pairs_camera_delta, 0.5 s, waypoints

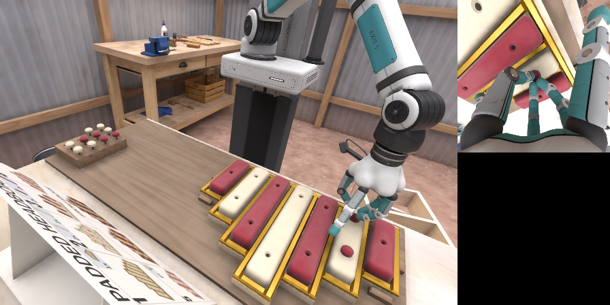R 300 137 548, -9 84 54, 84 36 -41, 8, tips 0 -11 145, 106 -35 135, 8 10 145, -7 10 145, -105 -34 136. Base. Camera 474, 9 -84 -54

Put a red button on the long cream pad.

position x=-148 y=-58 z=+24 rotation rx=-0.1 ry=+0.4 rz=+0.4 grip=+20 thumb thumb_x=+0 thumb_y=-11 thumb_z=+2 index index_x=+6 index_y=-2 index_z=-5 middle middle_x=+6 middle_y=+8 middle_z=+1 ring ring_x=-6 ring_y=+8 ring_z=+1 little little_x=-8 little_y=-2 little_z=-7 | base forward=+0 left=+0 turn_left=+0.0
